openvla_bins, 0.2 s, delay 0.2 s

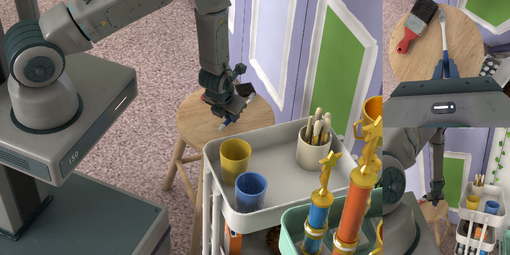R 114 -32 1791, 23 43 87, 80 42 -42, 14. Camera 1723, -1 -71 -70

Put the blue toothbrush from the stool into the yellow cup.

126 114 97 110 119 145 1
